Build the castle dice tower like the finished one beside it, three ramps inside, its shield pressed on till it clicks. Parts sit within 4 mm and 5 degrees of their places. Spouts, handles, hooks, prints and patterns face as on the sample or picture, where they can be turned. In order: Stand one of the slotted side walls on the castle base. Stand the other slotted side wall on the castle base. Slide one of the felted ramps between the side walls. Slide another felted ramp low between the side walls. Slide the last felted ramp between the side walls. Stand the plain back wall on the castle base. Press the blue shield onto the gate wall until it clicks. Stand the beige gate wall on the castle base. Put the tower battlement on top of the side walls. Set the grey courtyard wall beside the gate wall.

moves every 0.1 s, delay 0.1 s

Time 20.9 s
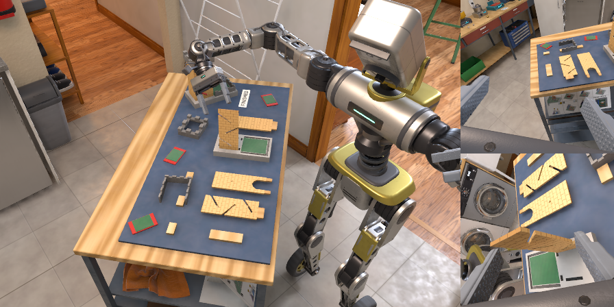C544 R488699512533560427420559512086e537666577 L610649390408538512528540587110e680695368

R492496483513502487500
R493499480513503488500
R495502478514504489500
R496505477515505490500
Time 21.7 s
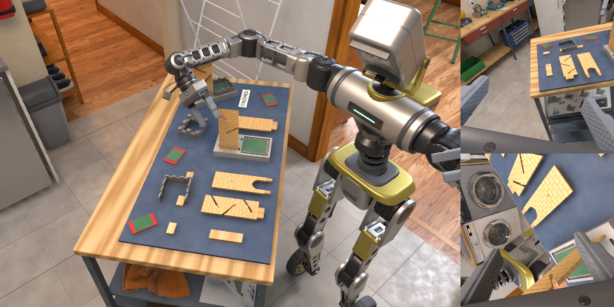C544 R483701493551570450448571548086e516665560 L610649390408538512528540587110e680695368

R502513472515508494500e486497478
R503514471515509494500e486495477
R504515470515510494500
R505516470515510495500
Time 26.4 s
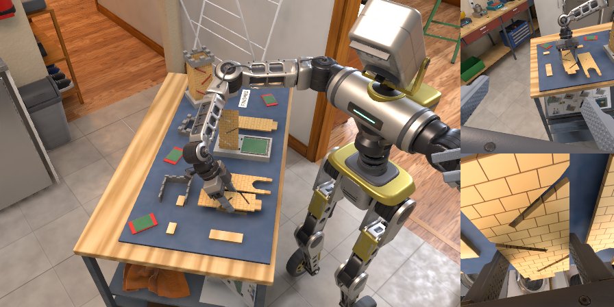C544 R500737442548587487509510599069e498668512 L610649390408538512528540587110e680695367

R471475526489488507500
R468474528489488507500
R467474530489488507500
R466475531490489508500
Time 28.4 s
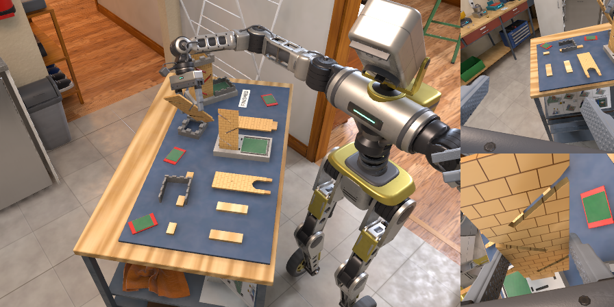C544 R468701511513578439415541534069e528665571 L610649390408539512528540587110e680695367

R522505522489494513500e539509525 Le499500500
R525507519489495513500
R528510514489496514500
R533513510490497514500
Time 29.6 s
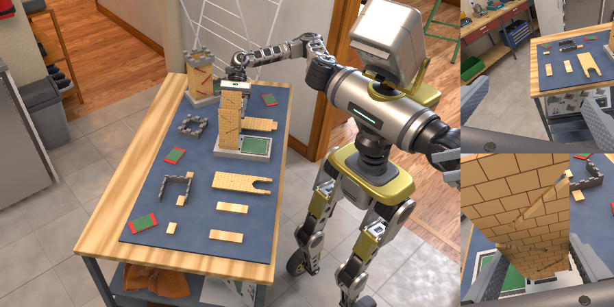C544 R500714519485553417402500518069e578680584 L610649390408539512528540587110e679695367

hold
hold
R499503502
R500507503
R500509502
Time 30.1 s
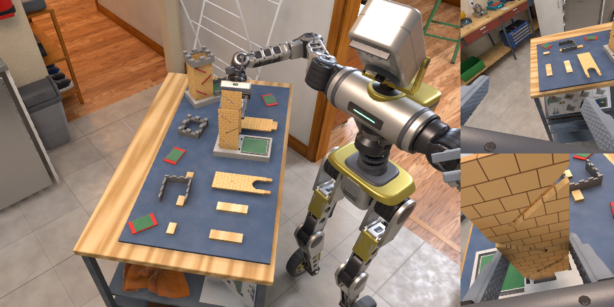C544 R500716520485553416402500518069e578681584 L610649390408538512528540587110e679695367

R500509501
R500509500
R500509500
R500510500
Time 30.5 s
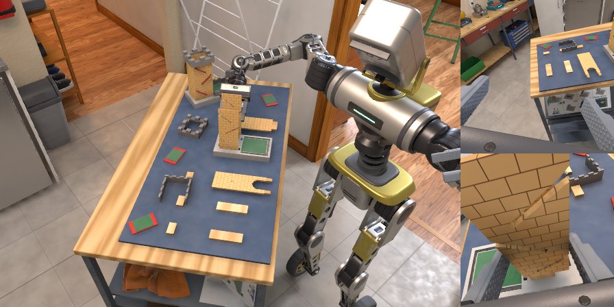C544 R500719520485553416402500518069e578682584 L610649390408538512528540587110e679695367

R500510500
R500506501
hold
hold
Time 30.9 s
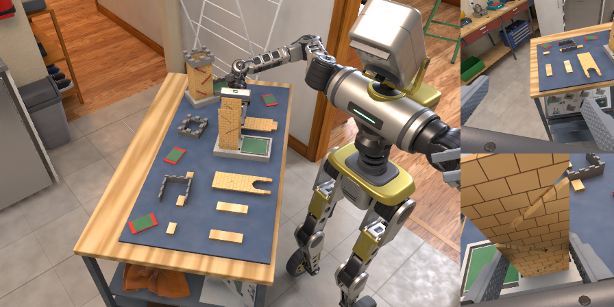C544 R500723520485553416402500518069e577682584 L610649390408538512528540587110e679695367

R500500500501500500514
hold
hold
R500500500500500500500
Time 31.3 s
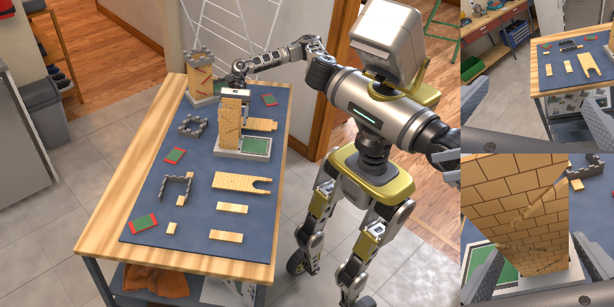C544 R500723520485553417402500518083e577682584 L610649390408538512528540587110e679695367

R501499503
R502495508
R500492512501500500500
R497491513503500499500
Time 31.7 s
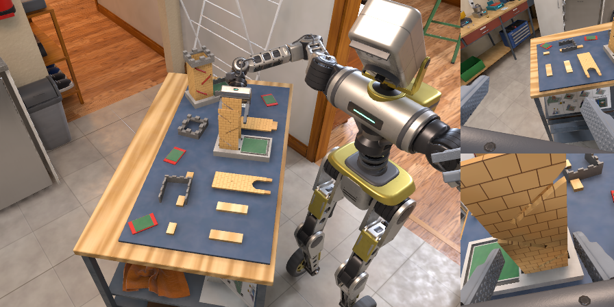C544 R501721523485553417402500518083e579681584 L610649390408538512528540587110e679695367

R490490515507499497500e489490503
R482487515511498496500e477484504
R477485516514498495500e470481503
R478483517514498495500
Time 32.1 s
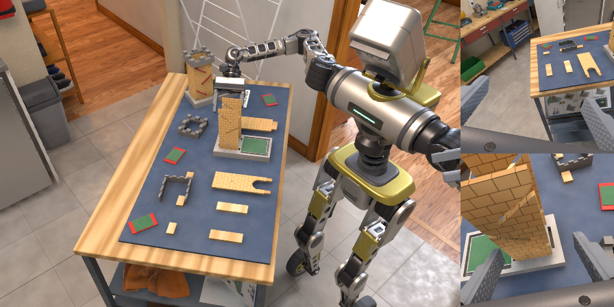C544 R495716529489564424401502517083e573677585 L610649391408538512528540587110e679695367

R483485516512498496500
R489490511508499498500
R494495505505499499500
R498498502
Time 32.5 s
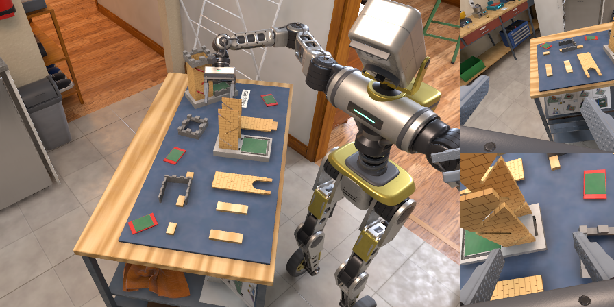C544 R488710535494575435401505515083e563671585 L610649390408538512528540587110e679695368

hold
hold
hold
B500500498
B500500493
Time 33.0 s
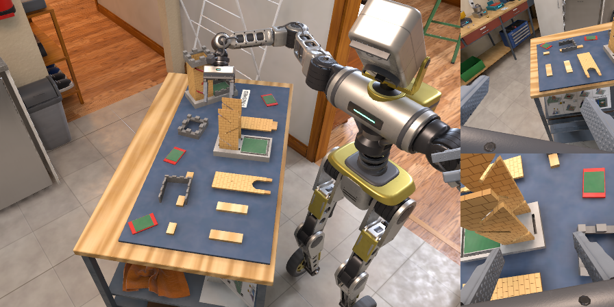C544 R488710535494576436401505515083e562670585 L610649390409538512528540587110e679695367

B500500485
B500500477
B500500469
R500500501 B500500462
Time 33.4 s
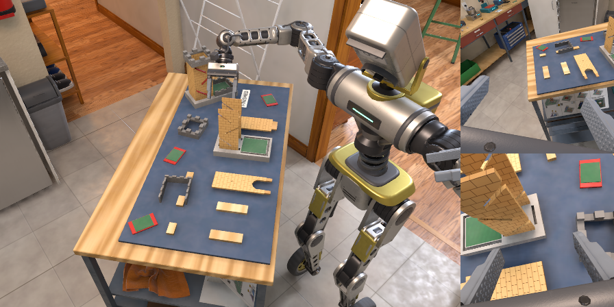C544 R493710544490576436402505521083e570670589 L605649391410538518534540585110e672695363

R500500501500501500500 B500500455
L499500500 B500500449
B500500443
R501500500 B500500437
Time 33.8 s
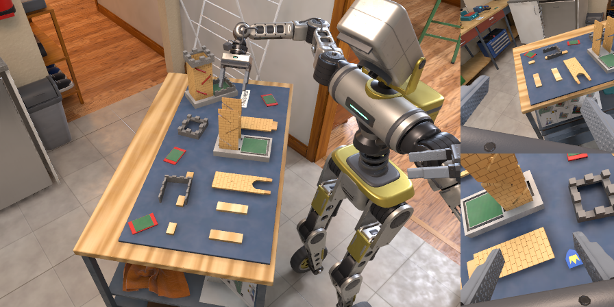C544 R503710559481576438406505535083e583670593 L594649393413538530545540580110e660695358

B500500432
B500500429
R500500501 B500500426
B500500422
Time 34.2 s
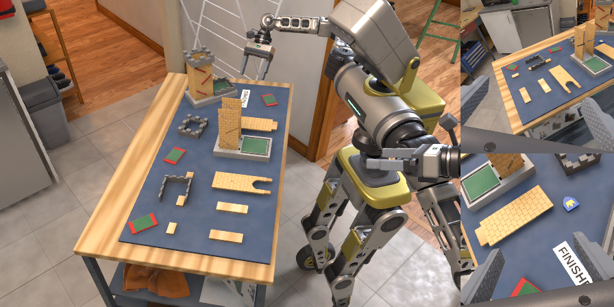C544 R524710581469576444416505554083e608670597 L577649399421539548561540568110e635695351

B500500420
B500500419
B500500419
B500500420
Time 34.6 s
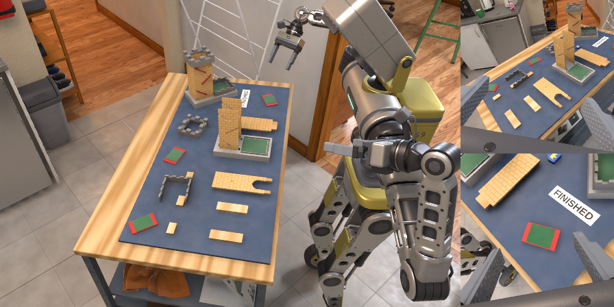C544 R558710602454576455434505575083e646670593 L558649413438539568578540549110e596695351

B500500421
B500500422
B500500425
B500500429
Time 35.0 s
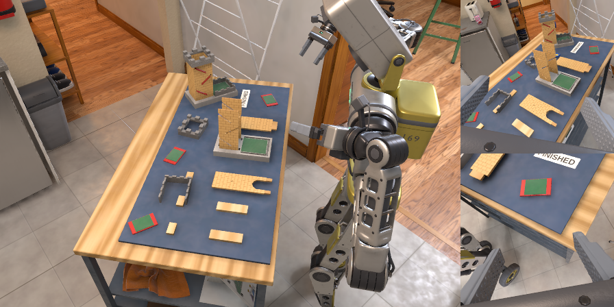C544 R586710612445576465452505587083e668670585 L546649427453539580586540531110e574695356

B500500433
B500500438
B500500443
R499500500 B500500449
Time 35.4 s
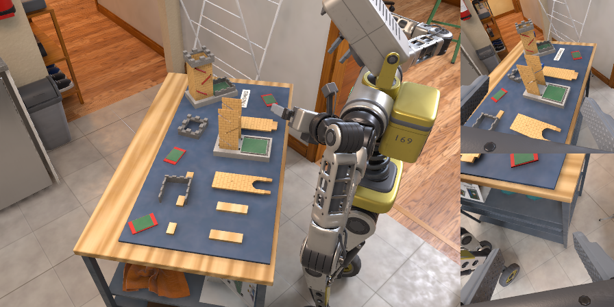C544 R615710615440576477470505595083e690670572 L538649441470539587591540513110e551695368

B500500456
B500500463
B500500470
B500500477
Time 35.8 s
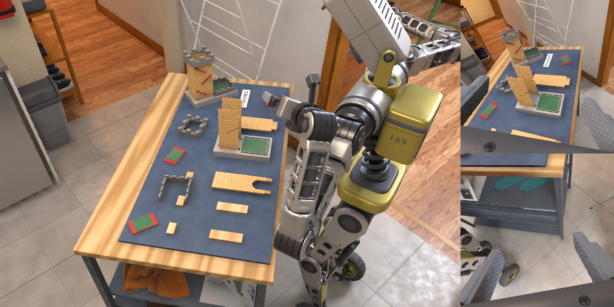C544 R633710613437576485483505598083e703670560 L535649452482539591592540501110e536695378

R499500500 B500500485
R498500500 L500500499 B500500493
hold
hold
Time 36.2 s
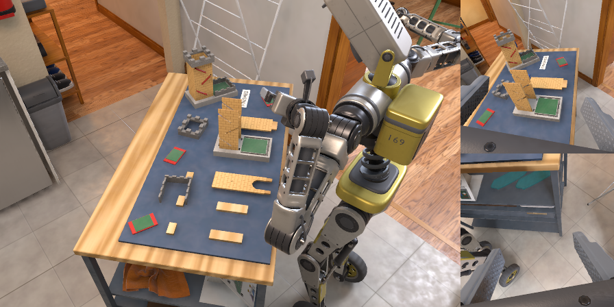C544 R638710613437576488487505599083e707670556 L534649455486539591592540498110e532695382

hold
R496501499
R489502497
R478504495501499499500
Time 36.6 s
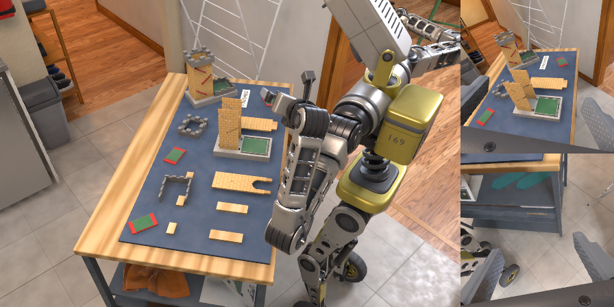C544 R635711612437576488487505599083e707670557 L534649454485538591592540498110e532695382

R468506492501498498500
R459509490501498498500
R454510488501498499500
R453511487501498499500
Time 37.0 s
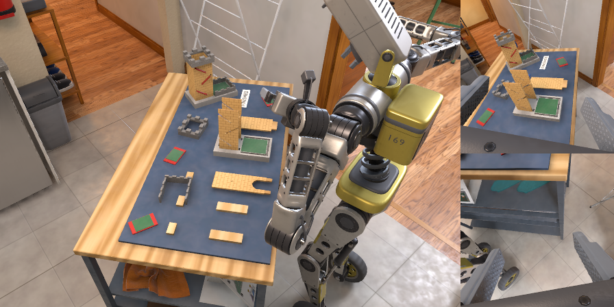C544 R621714609439578487484504599083e704668562 L534649454485538591592540498110e532695382

R453512487501498498523
R453512487501497498500
R453511486501497498500
R453511486502498497500
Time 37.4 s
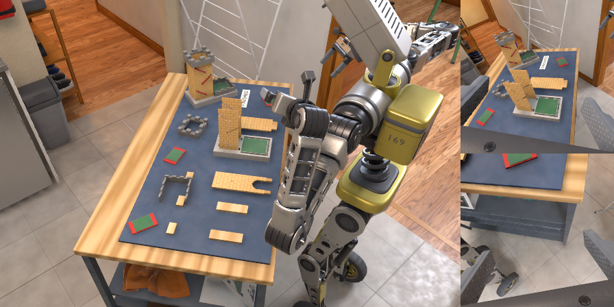C544 R600719603442580485480503598106e696666574 L534649454485539591592540498110e532695382

R453511486502498497500
R453511487502498497500
R454511487502499496500
R454510487502499496500e453499525
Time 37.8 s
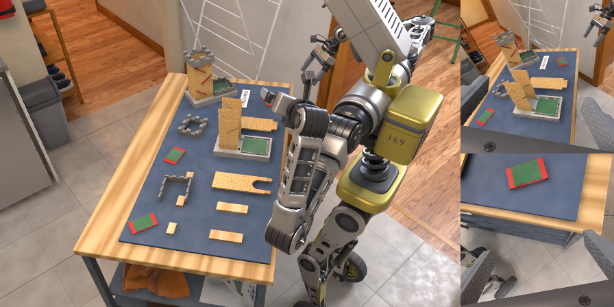C544 R576725596447584486477502597106e675667591 L534649455485539591592540498110e532695382

R453509487502498496500e449497522
R453509488502498495500e446498518
R454509488502499494500e444499514
R457508488503499494500
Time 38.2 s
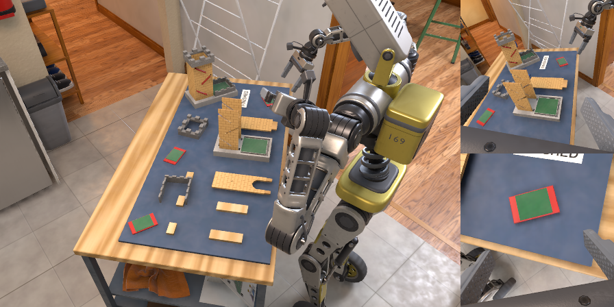C544 R558729591454588487475501597106e657666597 L534649455485539591592540498110e532695382

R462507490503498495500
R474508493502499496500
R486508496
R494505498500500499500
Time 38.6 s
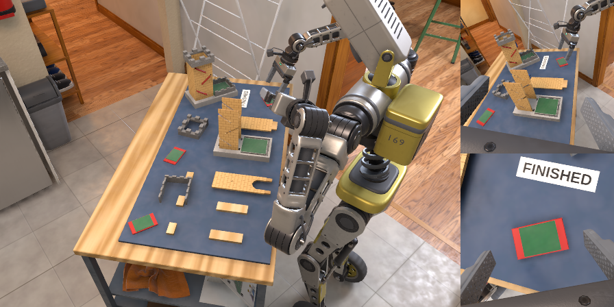C544 R543732587461591489473500596106e636666600 L534649454485539591592540498110e532695382

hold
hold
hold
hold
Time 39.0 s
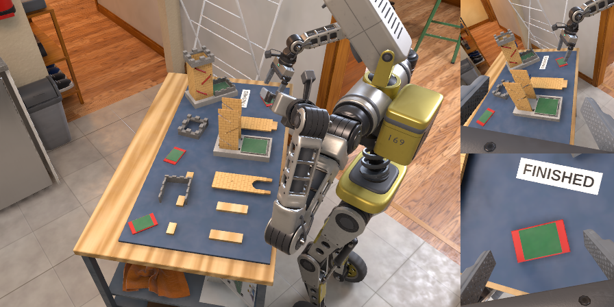C544 R542733587461591489473500596106e634666599 L534649454485539591592540498110e532695382

hold
hold
R493503498500499500500
R485507495
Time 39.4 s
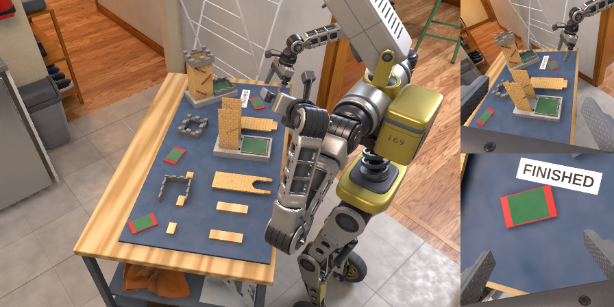C544 R542733587461591489473500596106e634666599 L534649454485538591592540498110e532695382

R477511491500499500500
R473513489
R480516492
R490518497
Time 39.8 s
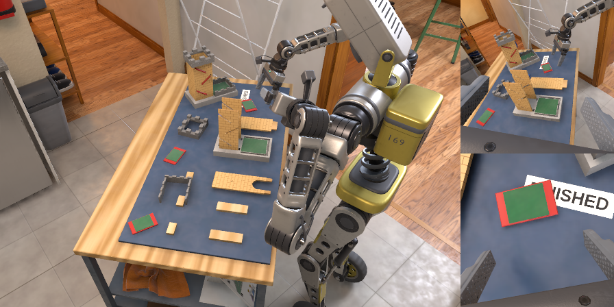C544 R532738583461591488472500596106e624669598 L534649454485538591592540498110e532695382

R496517499
R498513499
R499507500
hold
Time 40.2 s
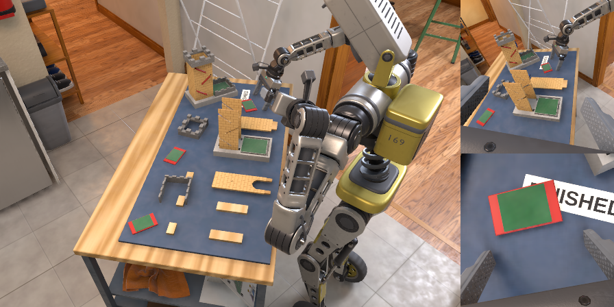C544 R530745582461591488472500596106e620672597 L534649454485539591592540498110e532695382

hold
R500499500500500500470
hold
R500500500
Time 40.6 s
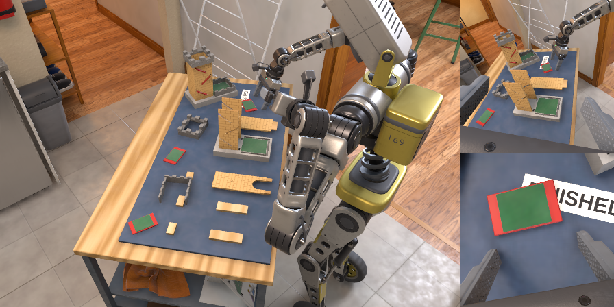C544 R530745582461591488472500596076e620673597 L534649454485539591592540498110e532695382

hold
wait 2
R500500500500500500530
hold
hold
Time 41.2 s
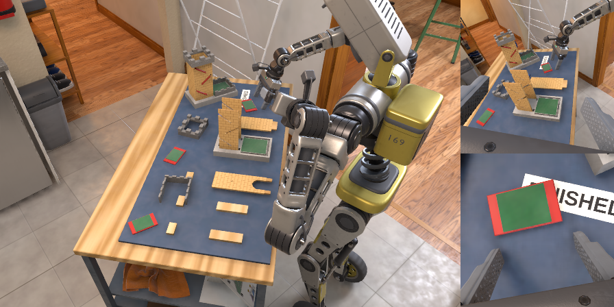C544 R530745582461591488472500596100e620673597 L534649454485538591592540498110e532695382

hold
R501496500
R502489501
R503482501e505488502
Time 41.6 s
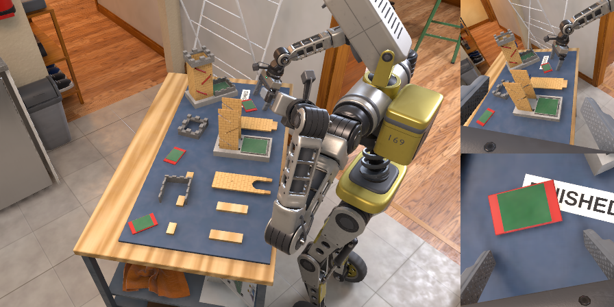C544 R531744583461591488472500596106e620672597 L534649454485538591592540498110e532695382

R505479501
R505479501
R503483501
R502489501
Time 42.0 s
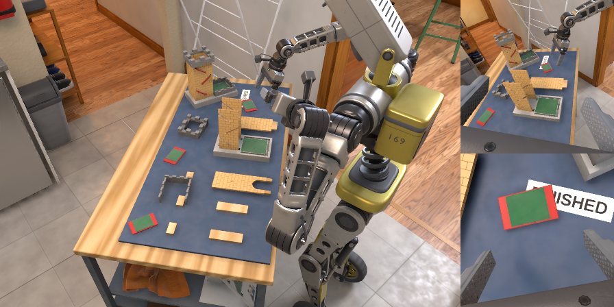C544 R532734583461591489472500596106e624667598 L534649455485539591592540498110e532695382

hold
hold
hold
R493500497
R485500494
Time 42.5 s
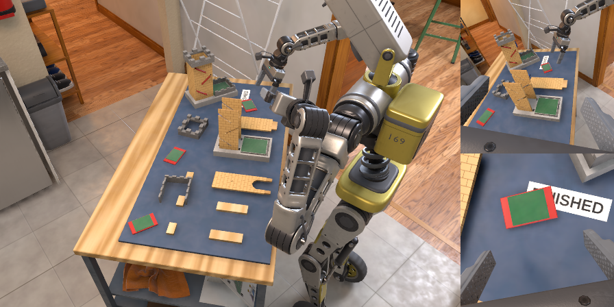C544 R533733583461591488472500596106e623666598 L534649454485539591592540498110e532695382

R477499490
R473499488
R478500490
R486501494
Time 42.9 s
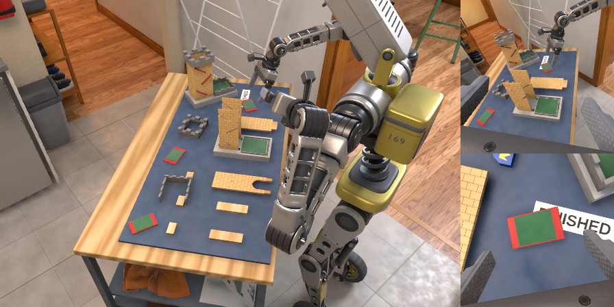C544 R522733579461591488472500596106e613667595 L534649454485539591592540498110e532695382

R493500497
hold
hold
hold
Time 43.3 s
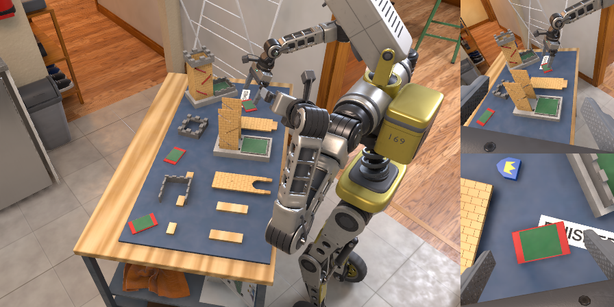C544 R520733578461591488472500596106e611667594 L534649454485539591592540498110e532695382

R499508500
R497516500
R496521499
R495522499500500501500
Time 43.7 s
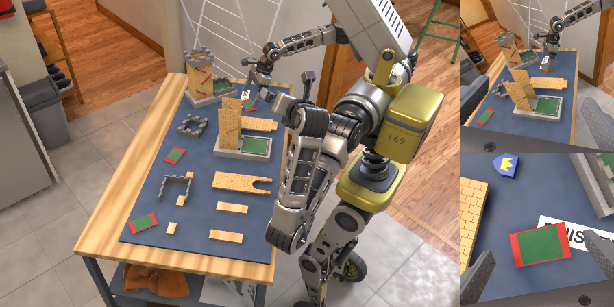C544 R519737578461591488472500596106e610669593 L534649454485539591592540498110e532695382

R496519499
R498514500
R499507500
hold
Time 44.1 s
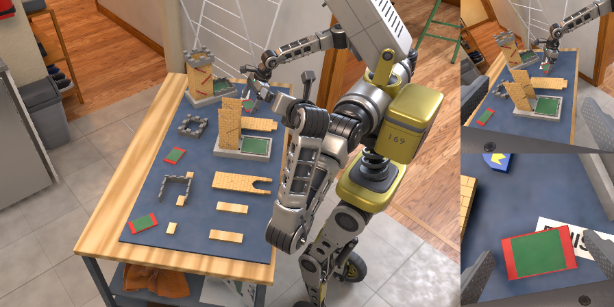C544 R517745577461591488472500596106e608674592 L534649454485539591592540498110e532695382

hold
R500500499500500500470
hold
hold
hold
